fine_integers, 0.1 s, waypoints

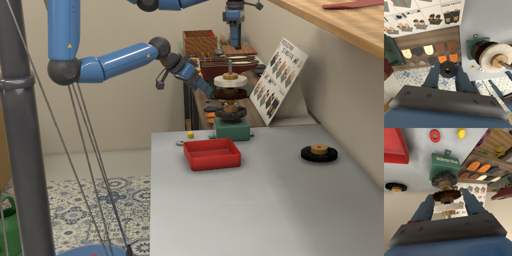R 487 -101 197, 68 20 -71, -28 96 0, 70. L 680 76 312, 0 0 -100, -54 -84 0, 38. Base. Camera -57 -1913 682, 25 91 -32, 96 -28 -4
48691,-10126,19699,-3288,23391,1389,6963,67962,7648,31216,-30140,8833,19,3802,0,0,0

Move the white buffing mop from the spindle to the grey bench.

51816,-10098,23859,-3911,23278,1566,6963,67973,7641,31181,-30167,8925,-37,2849,-11,8,-6
